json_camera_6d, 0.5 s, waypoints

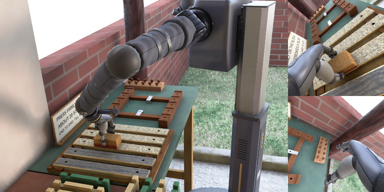R 134 -293 1701, 5 92 39, -83 -18 52, 96, tips 15 -12 123, 21 106 124, 4 106 125, -13 107 122, -28 104 102. L -148 171 1275, 6 92 39, -29 39 -87, 48, tips 16 -14 124, 24 -77 125, 7 -76 125, -10 -43 56, -22 -42 51. Base. Camera 691, -5 -92 -39
{"right": {"position": [0.134, -0.293, 1.701], "rotation": [-0.550, 0.354, -0.756, -0.833, -0.177, 0.523], "gripper": 0.096, "thumb": [0.015, -0.012, 0.123], "index": [0.021, 0.106, 0.124], "middle": [0.004, 0.106, 0.125], "ring": [-0.013, 0.107, 0.122], "little": [-0.028, 0.104, 0.102]}, "left": {"position": [-0.148, 0.171, 1.275], "rotation": [0.954, 0.066, -0.293, -0.295, 0.392, -0.872], "gripper": 0.048, "thumb": [0.016, -0.014, 0.124], "index": [0.024, -0.077, 0.125], "middle": [0.007, -0.076, 0.125], "ring": [-0.010, -0.043, 0.056], "little": [-0.022, -0.042, 0.051]}, "base": [0.000, 0.000, 0.000]}

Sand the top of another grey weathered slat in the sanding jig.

{"right": {"position": [0.132, -0.292, 1.700], "rotation": [-0.550, 0.355, -0.756, -0.834, -0.175, 0.524], "gripper": 0.096, "thumb": [0.015, -0.012, 0.123], "index": [0.021, 0.106, 0.124], "middle": [0.004, 0.106, 0.125], "ring": [-0.013, 0.107, 0.122], "little": [-0.028, 0.104, 0.102]}, "left": {"position": [-0.238, 0.173, 1.309], "rotation": [0.957, 0.064, -0.284, -0.285, 0.394, -0.874], "gripper": 0.032, "thumb": [0.020, -0.059, 0.110], "index": [0.022, -0.055, 0.120], "middle": [0.005, -0.055, 0.118], "ring": [-0.010, -0.043, 0.056], "little": [-0.021, -0.042, 0.051]}, "base": [0.000, 0.000, 0.000]}
